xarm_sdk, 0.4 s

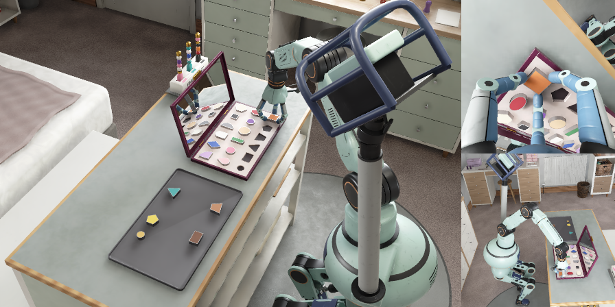R 395 -364 28, 1 -1 -100, -15 99 -1, 41, tips 0 -29 146, 25 14 145, -24 14 146. Base. Camera -97 1076 1272, 30 -66 -69, -90 -44 2
arm.set_servo_cartesian([394.8, -364.2, 27.8, -179.6, 0.3, -171.3])
arm.set_gripper_position(245)
arm.move_thumb(0.0, -28.8, 145.5)
arm.move_index(25.0, 13.7, 145.3)
arm.move_middle(-24.5, 14.1, 145.6)
base.move(0.0, 0.0, 0.0)

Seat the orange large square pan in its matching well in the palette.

arm.set_servo_cartesian([396.4, -355.7, 48.5, -179.5, 0.3, -171.5])
arm.set_gripper_position(222)
arm.move_thumb(0.0, -27.0, 145.1)
arm.move_index(21.6, 12.7, 144.4)
arm.move_middle(-20.3, 11.7, 144.7)
base.move(-0.2, 0.0, 0.0)
